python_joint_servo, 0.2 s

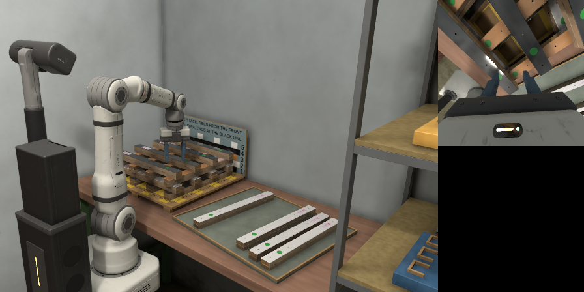R joints -9 -4 113 0 72 -42, 427 58 179, 0 0 -100, 77 -63 -1, 52. Torso joints 313. Base. Camera -692 -918 694, 79 54 -30, 57 -82 2
arm.servo_j([-0.154, -0.070, 1.965, 0.004, 1.250, -0.733])
arm.gripper.move(0.052)
torso.move(0.313)
base.move(0.000, 0.000, 0.000)

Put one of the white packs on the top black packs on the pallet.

arm.servo_j([-0.049, -0.060, 1.964, -0.005, 1.242, -0.661])
